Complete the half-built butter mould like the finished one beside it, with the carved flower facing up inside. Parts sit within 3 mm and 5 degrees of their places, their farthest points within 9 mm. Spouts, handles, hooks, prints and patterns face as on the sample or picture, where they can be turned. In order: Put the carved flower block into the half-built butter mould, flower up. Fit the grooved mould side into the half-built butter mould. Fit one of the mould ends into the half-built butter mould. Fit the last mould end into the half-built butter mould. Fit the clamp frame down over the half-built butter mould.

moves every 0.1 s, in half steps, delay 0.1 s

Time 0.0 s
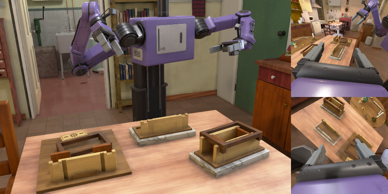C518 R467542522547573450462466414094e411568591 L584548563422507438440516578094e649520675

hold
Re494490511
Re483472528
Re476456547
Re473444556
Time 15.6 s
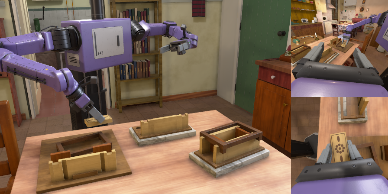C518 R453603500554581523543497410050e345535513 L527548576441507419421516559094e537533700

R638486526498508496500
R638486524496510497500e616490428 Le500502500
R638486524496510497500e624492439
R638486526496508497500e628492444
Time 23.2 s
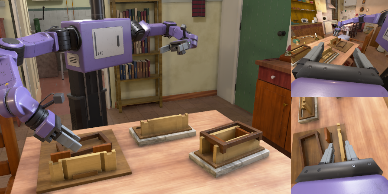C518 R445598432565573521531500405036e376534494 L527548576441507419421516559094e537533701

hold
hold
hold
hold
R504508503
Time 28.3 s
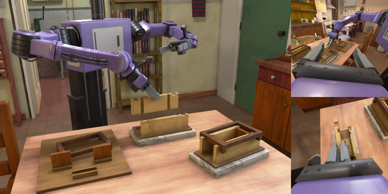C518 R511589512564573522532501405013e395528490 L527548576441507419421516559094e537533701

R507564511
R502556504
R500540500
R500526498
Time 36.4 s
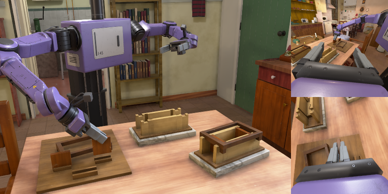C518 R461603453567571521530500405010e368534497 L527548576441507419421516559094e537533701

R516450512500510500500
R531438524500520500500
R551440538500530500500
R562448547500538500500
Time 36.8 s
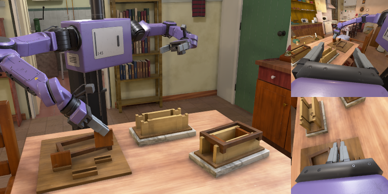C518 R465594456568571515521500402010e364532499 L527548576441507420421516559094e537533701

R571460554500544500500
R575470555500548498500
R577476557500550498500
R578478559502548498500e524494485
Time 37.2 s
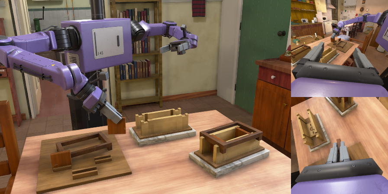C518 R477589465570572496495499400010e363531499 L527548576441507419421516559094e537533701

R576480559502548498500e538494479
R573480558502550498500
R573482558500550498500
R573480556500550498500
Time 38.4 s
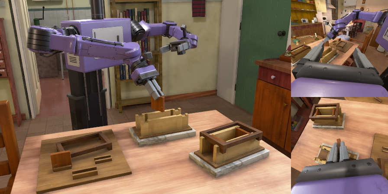C518 R513580494545571446423501437010e413522492 L527548576441507419421516559094e537533700

R561492559500544500500
R557500556500542500500
R552512550500538500500
R545526543500534500500
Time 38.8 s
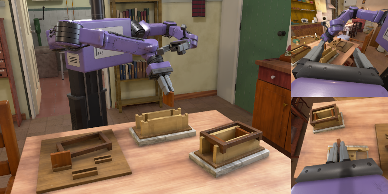C518 R523580503530571437409500458010e434520501 L527548576441507419421516559094e537533700

R532540530500524500500
R518546520
R507538507
R500526502
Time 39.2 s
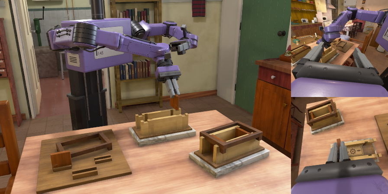C518 R527586507523571434405500468010e443522506 L527548576441507419421516559094e537533700

R498514500500500498500
hold
hold
R500500500
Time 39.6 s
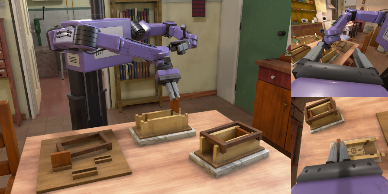C518 R527588507523571434405501468010e443524506 L527548576441507419421516559094e537533700

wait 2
R500502500500500502500
R500506500
R500510500
R500512500
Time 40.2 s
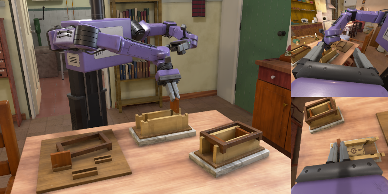C518 R527589507523571434405500468010e444524507 L527548576441507419421516559094e537533700

R500512500
R498514500e502514500
R500514500e504514502
R500514500e504514502
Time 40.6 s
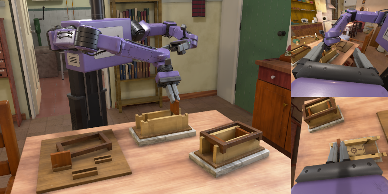C518 R527592507523571434405500468010e444526507 L527548576441507419421516559094e537533700

R500514500e500510500
R498514500e504512502
R498514500
R500512500
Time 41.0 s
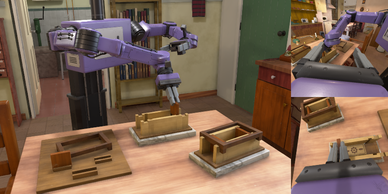C518 R527594507523571434405500468010e444528507 L527548576441507419421516559094e537533701

R500514500
R500514500
R500516500
R500514500
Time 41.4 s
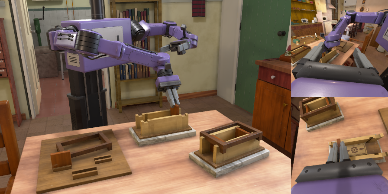C518 R527596507523571433405500468010e444529507 L527548576441507419421516559094e537533701

R500514500
R500514500
R500514500
R498514500
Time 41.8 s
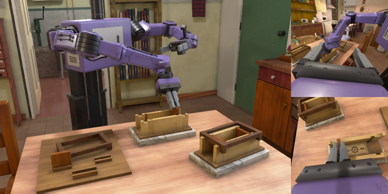C518 R527599507523571434405500468010e445531507 L527548576441507419421516559094e537533700

R498514500
R498514500
R500514500
R500514500
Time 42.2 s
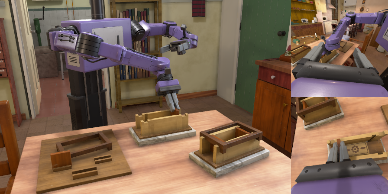C518 R527601507523571434405500468010e445532507 L527548576441507419421516559094e537533701

R500514500
R500514500
R500514500
R498514500
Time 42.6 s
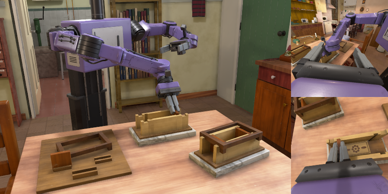C518 R527603507523571433405500468010e445533507 L527548576441507419421516559094e537533700

R498512500
R498510500
R500508500
hold
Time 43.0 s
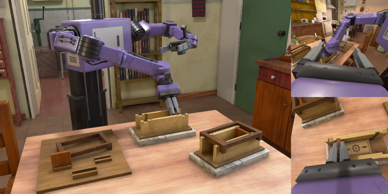C518 R527605507523571434405500468010e445535508 L527548576441507419421516559094e537533700

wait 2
R500500500
hold
L500500500
hold
R500500500500500500520
hold
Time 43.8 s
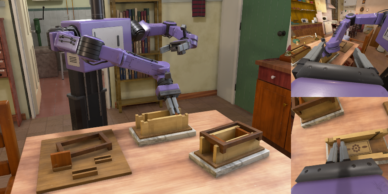C518 R527605507523571433405500468010e446535508 L527548576441507419421516559094e537533701

hold
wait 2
R498492500
R498480502
R497460504
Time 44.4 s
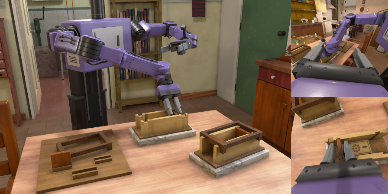C518 R527605507523571433405500468030e445534508 L527548576441507419421516559094e537533701

R497444504
R483444494500494500500
R467452480498488500500
R441470459500476500500
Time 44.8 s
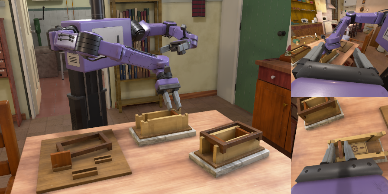C518 R526598507523571434406500467030e444530506 L527548576441507419421516559094e537533701

R418484441500466500500
R401494429500458500500
R391500426500454500500
R389502427500452500500
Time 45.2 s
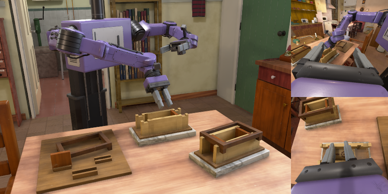C518 R513594498536571439414500449030e419526493 L527548576441507419421516559094e537533701

R389502429500452500500
R389502431500452500500
R389500429500454500500
R387500429500454500500
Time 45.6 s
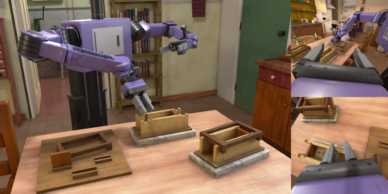C518 R497594487550571450429500429030e394528490 L527548576441507419421516559094e537533701

R387502427500454500500
R387502429500452500500
R387502427500452500503
R389502429500452498500
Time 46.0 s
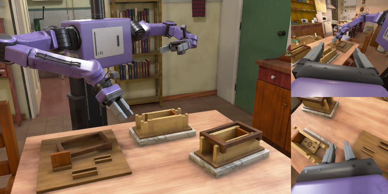C518 R475595474562572467454500411030e359532502 L527548576441507419421516559094e537533701

R391500428500454498500
R391500430500454498500
R389500431500452498500
R387500431500452498500
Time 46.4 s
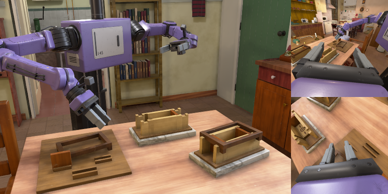C518 R457595462568572484478500402033e348536511 L527548576441507419421516559094e537533701

R387500431500450498500
R387500433500450498500
R387500433500450498500
R398504438500454498500
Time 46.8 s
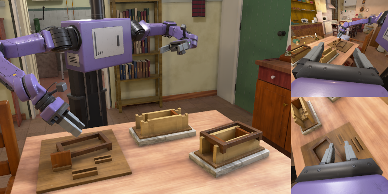C518 R438595450570571504505500400033e348536511 L527548576441507419421516559094e537533701

R415512446500458500500
R445522462498468500500
R473530479498478502500
R495530493
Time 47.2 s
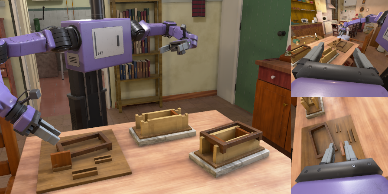C518 R425597442569570518525500403033e354534505 L527548576441507419421516559094e537533701

R506522499
R506514501
R504506502
hold
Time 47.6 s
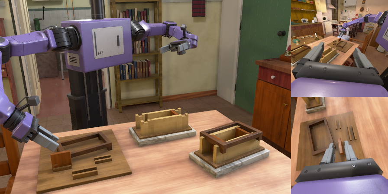C518 R425601441567571521530500405033e358533502 L527548576441507419421516559094e537533701

hold
R504508502
R508518503
R517532506
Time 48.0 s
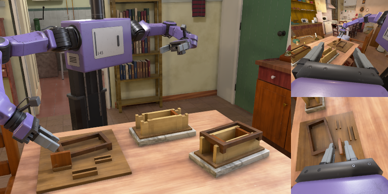C518 R425602441567571521530500405033e358533502 L527548576441507419421516559094e537533701

R521544508502500500500
R521542508
R515536506
R508520503
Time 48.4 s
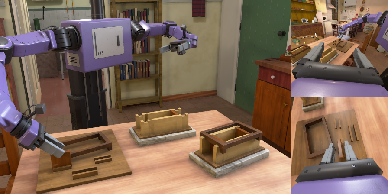C518 R429609443567571522530501405033e362533500 L527548576441507419421516559094e537533701

R502510502
hold
R500500500500500500467
R500500500
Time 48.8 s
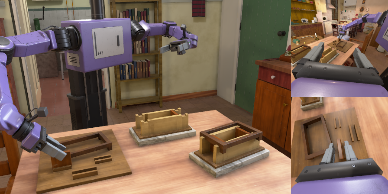C518 R429610443567571521530500405033e362533500 L527548576441507419421516559094e537533701

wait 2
R500498500
R500486500
R500472500
R500462500
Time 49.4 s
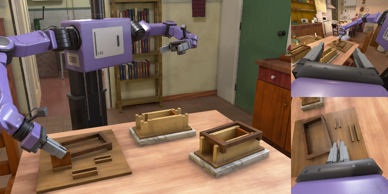C518 R429609443567571522530501405010e362533500 L527548576441507419421516559094e537533701

R500460500
R500470502
hold
R500494500
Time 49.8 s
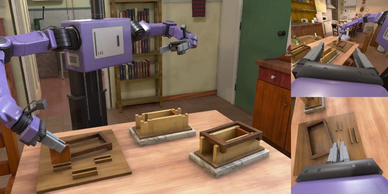C518 R429604443567571521530500405010e359532501 L527548576441507419421516559094e537533701

hold
hold
R502488502
R509476505500504500500
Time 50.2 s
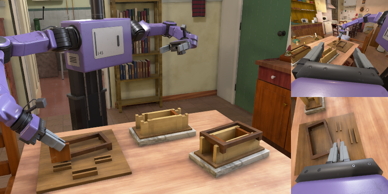C518 R429603443567571522530501405010e359532502 L527548576441507419421516559094e537533701

R526462517500514500500
R544458531500526500500
R562462545498536500500
R573468554498544500500
